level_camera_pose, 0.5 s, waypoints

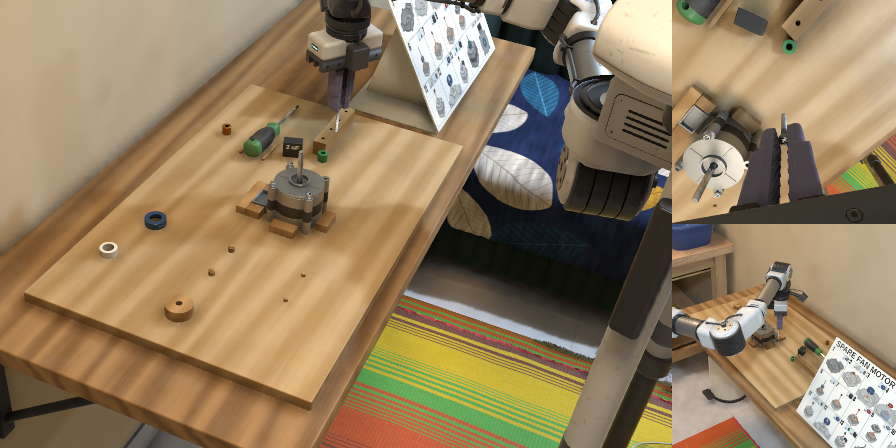R 73 726 1285, 0 100 1, 83 -1 56, 8. Base. Camera 898, 6 60 80, 100 -9 0
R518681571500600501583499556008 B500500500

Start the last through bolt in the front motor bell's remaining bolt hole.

R515679551500600500513500599000
